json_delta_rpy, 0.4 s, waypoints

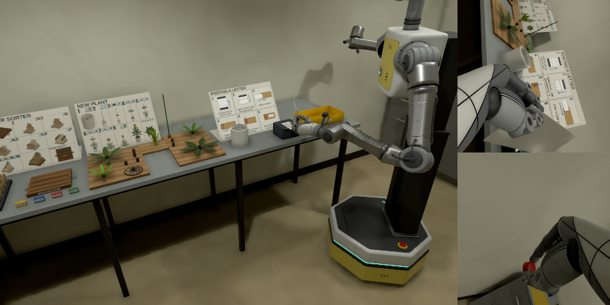R 80 -872 1112, -34 -34 -87, 0 -93 36, 6, tips 16 37 134, 16 70 136, 7 48 70, -11 46 62. L 511 71 950, 18 -97 13, -94 -13 32, 0, tips 18 -45 133, 25 -59 134, 7 -58 134, -11 -70 130. Base. Camera 580 1543 1530, 18 -86 -47, -98 -18 -5

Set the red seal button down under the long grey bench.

{"right": {"position": {"x": 0.1, "y": 0.4, "z": -5.6}, "rotation": {"roll": -0.1, "pitch": 0.0, "yaw": 0.0}, "grip": 0.00, "thumb": {"thumb_x": 2.0, "thumb_y": 7.0, "thumb_z": -2.0}, "index": {"index_x": 1.0, "index_y": -7.2, "index_z": -1.8}, "middle": {"middle_x": 0.0, "middle_y": 0.1, "middle_z": 0.3}, "ring": {"ring_x": 0.0, "ring_y": 0.0, "ring_z": 0.1}}, "left": {"position": {"x": -0.5, "y": 0.6, "z": -6.6}, "thumb": {"thumb_x": 3.1, "thumb_y": -14.6, "thumb_z": -5.6}, "index": {"index_x": -2.2, "index_y": 10.3, "index_z": -4.3}, "middle": {"middle_x": -0.5, "middle_y": 7.2, "middle_z": -3.8}, "ring": {"ring_x": -0.6, "ring_y": -0.5, "ring_z": -0.4}}, "base": {"forward": -0.2, "left": -0.1, "turn_left": 0.0}}
